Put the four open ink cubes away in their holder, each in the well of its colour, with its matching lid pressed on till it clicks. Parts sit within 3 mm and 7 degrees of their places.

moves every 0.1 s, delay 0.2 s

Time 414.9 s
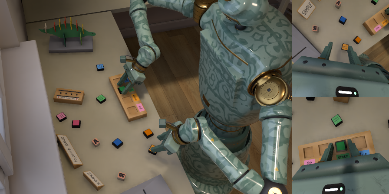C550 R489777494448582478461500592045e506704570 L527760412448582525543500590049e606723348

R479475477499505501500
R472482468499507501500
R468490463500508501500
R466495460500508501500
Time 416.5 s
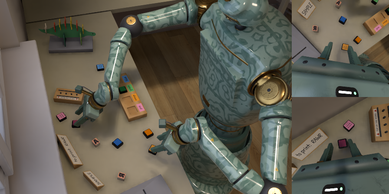C550 R445777449439580497494500600048e499707515 L527760412448582525543500590049e606723348

hold
R497504502500501500500
R493508504
R493513503
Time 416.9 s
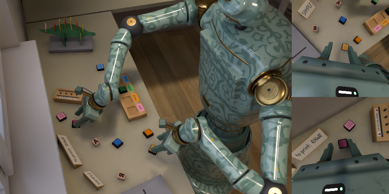C550 R445777449439579497494500600048e499707514 L527760412448582525543500590049e606723348

R496516502500501501500
R498514501
R500508500
R501503500
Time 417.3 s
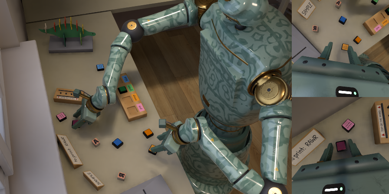C550 R443783450439579498496500600048e500711513 L527760412448582525543500590049e606723348

hold
R500500501
R500499501499500500484
hold
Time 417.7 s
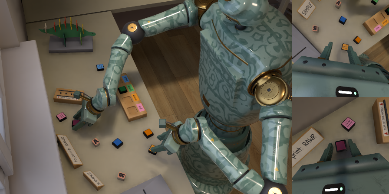C550 R443785450439579498496500600048e501712512 L527760412448582525543500590049e606723348

R500499500500500500500
hold
R501498500
R501490501500499500497
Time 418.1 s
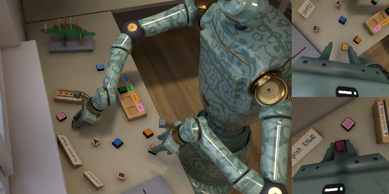C550 R442785450439579497496500600035e501712512 L527760412448582525543500590049e606723348

R502480501
R508468503500497500500
R516461505500494500500e489473522
R529465510500493500500e490472527
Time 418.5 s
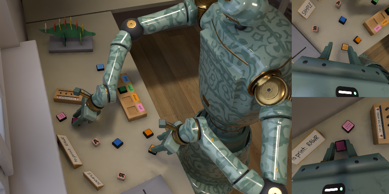C550 R443779450439579497495500600034e500710514 L527760412448582525543500590049e606723348

R541475514501493500500
R548487516501493499500
R551495517500492499500
R553500518500492499500
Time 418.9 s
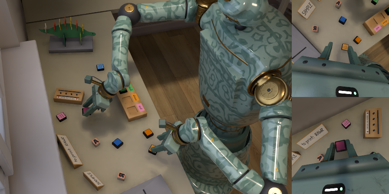C550 R457766454439578490484500599034e496700525 L527760412448582525543500590049e606723348

R553501518501492500500
R553502517501493500500
R552503517501493499500
R549506516500493499500
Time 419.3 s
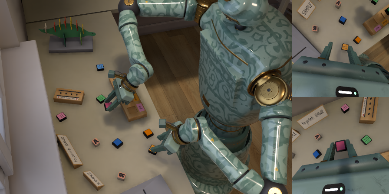C550 R479766460440579483473500596034e496698534 L527760412448582525543500590049e606723348

R544510515500493500500
R532512510500495500500
R520511506
R509507502
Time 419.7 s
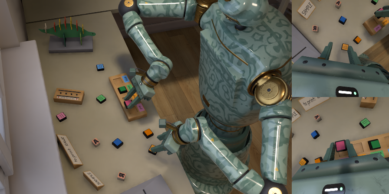C550 R499768465443579477463500593034e496700536 L527760412448582525543500590049e606723348

R503503501
hold
hold
R499505500500499500500
R498511500
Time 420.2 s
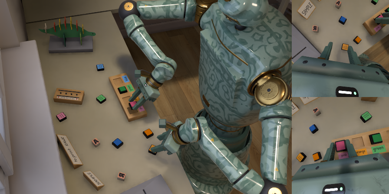C550 R502771466443579477462500593034e496703535 L527760412448582525543500590049e606723348

R498514500
R498513500
R499511500
R500508500
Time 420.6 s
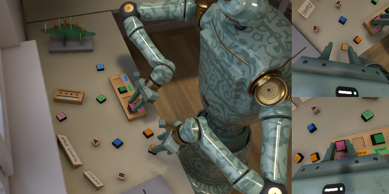C550 R501775466443579476462500592034e496705535 L527760412448582525543500590049e606723348

R501503500
hold
hold
R501499500500500500510
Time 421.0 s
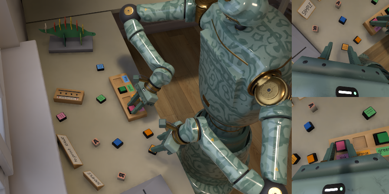C550 R501778466443579476462500592035e497708535 L527760412448582525543500590049e606723348

hold
R500499500
R500497500
R501490500e498490499
R503482497500499500504
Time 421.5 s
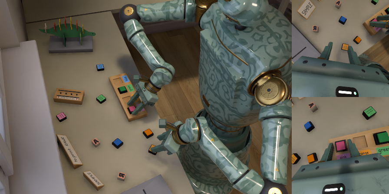C550 R501778466443579476462500592045e497708535 L527760412448582525543500590049e606723348

R511476487501496499500
R520476475501493498500
R529487465501492498500
R532501460501492498500
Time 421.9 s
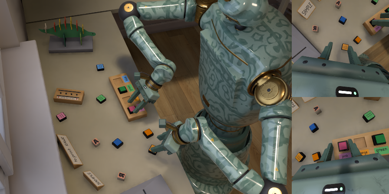C550 R503772464444579475459500591049e496702532 L527760412448582525543500590049e606723348

R530515463501492498500
R526523470501492498500
R518522479501494499500
R511516488500497499500
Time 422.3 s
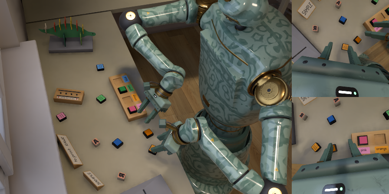C550 R514771448450581470449500586049e498703515 L527760412448582525543500590049e606723348

R505509495
hold
R501500500500499500500
hold
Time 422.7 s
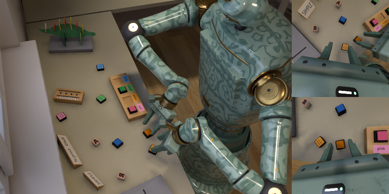C550 R519778441453582469445500583049e501709509 L527760412448582525543500590049e606723348

hold
R498503498
R497507496500501500500
R498511496
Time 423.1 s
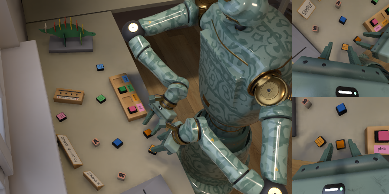C550 R519778441453582468444500583049e501709509 L527760412448582525543500590049e606723348

R499512498
R499509499
R500506500
R500503500
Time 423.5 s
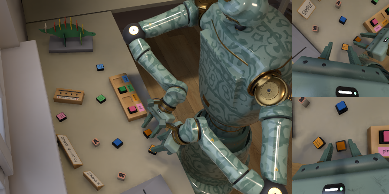C550 R518783440453582469445500583049e502712508 L527760412448582525543500590049e606723348

hold
hold
R501499500500500500483
hold
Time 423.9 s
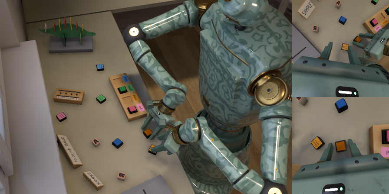C550 R518784439453582469445500583049e502713508 L527760412448582525543500590049e606723348

hold
hold
R500498501
R499492501
R499483502500501500500
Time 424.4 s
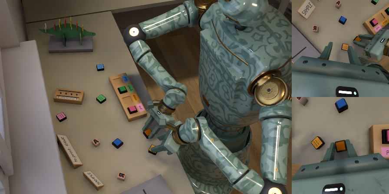C550 R518784439453582469445500583034e502713508 L527760412448582525543500590049e606723348

R497471507500503500500
R494463513500504500500
R487466524500505500500
R479474534500505500500
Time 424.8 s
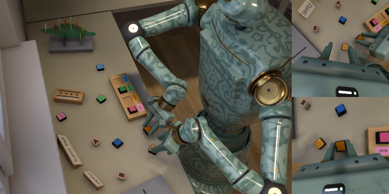C550 R517777441452582469446500584034e500708509 L527760412448582525543500590049e606723348

R474485541500505500500
R473494544500506500500
R473500545501506500500
R474502544501505500500
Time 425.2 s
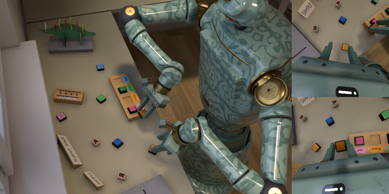C550 R510766454450582472452501588034e496699523 L527760412448582525543500590049e606723348

R476506541500505500500
R478509537500504500500
R485511525500503501500
R492510514
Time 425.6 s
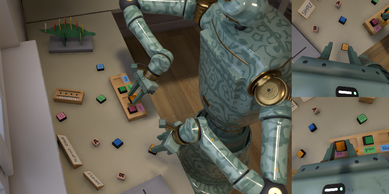C550 R500767473449582476459501591034e497698545 L527760412448582525543500590049e606723348

R497506506501501500500
hold
R500500500
hold
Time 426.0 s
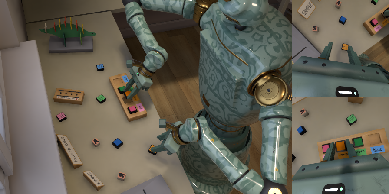C550 R496771480448582478461500592034e499701554 L527760412448582525543500590049e606723348

hold
R499505499
R498511499
R499514499
R500513499500499500500
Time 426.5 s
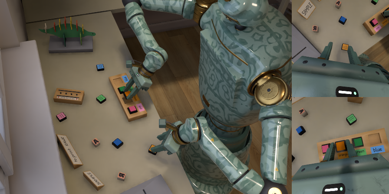C550 R496772480448582478462500592034e499701553 L527760412448582525543500590049e606723348

R500510499
R500507500
hold
hold
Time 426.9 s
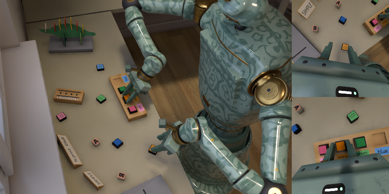C550 R495778480448582478461500592034e499705553 L527760412448582525543500590049e606723348

hold
hold
R500499500500500500510
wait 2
R501497500
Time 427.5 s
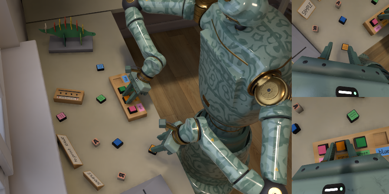C550 R495778480448582478461500592040e499705553 L527760412448582525543500590049e606723348

R500490500
R496483499500500500504
R485478495499498500500
R472476489499496501500
